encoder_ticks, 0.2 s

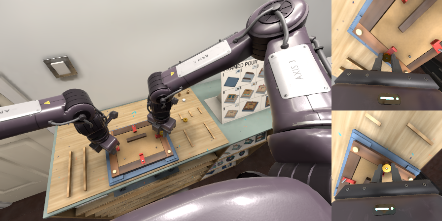R joints 110 26 -129 110 -56 7 -137, 429 -121 73, 0 0 -100, -80 -60 0, 22. L joints 95 31 -111 107 -72 -1 115, 429 109 72, 0 0 -100, -77 -64 0, 22. Torso joints 820. Base. Camera 127 -26 634, 58 -22 -78, -35 -94 0
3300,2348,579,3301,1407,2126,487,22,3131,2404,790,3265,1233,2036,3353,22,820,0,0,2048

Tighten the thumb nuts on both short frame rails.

3268,2376,626,3299,1365,2107,780,0,3163,2395,758,3272,1256,2056,3075,0,817,0,0,2048
